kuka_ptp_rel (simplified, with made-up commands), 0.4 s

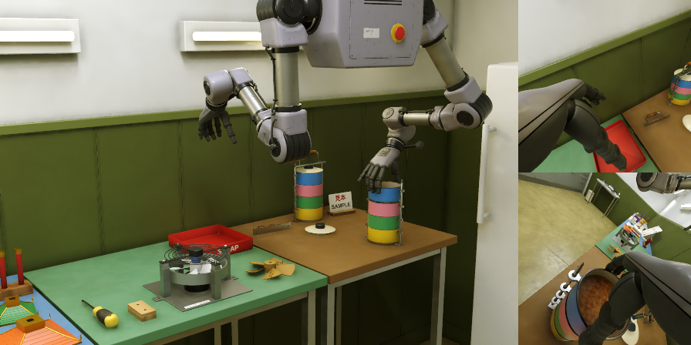R joints -21 32 109 68 -88 -96, 234 -313 188, 0 3 -100, -24 97 3, 96, tips 19 -19 120, 25 98 123, 5 101 123, -15 95 120, -43 115 93. L joints -5 -4 132 12 -87 10, 423 196 381, 4 -34 -94, -100 -3 -3, 96, tips 15 12 123, 26 -105 124, 5 -106 125, -16 -106 122, -40 -102 103. Torso joints 783. Base. Camera -1318 1079 664, 85 -49 -20, -50 -86 -1

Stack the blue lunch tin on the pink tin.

R: PTP_REL {A1 0.26, A2 -0.88, A3 -0.99, A4 -0.75, A5 -0.09, A6 -0.86}
R: SET_thumb({thumb_x 1.6, thumb_y -7.3, thumb_z -2.4})
R: SET_index({index_x 0.7, index_y 8.3, index_z -0.6})
R: SET_middle({middle_x 0.0, middle_y 5.8, middle_z 0.0})
R: SET_ring({ring_x -0.8, ring_y 8.6, ring_z -0.4})
L: PTP_REL {A1 -0.02, A2 0.08, A3 0.03, A4 0.05, A5 -0.01, A6 0.05}
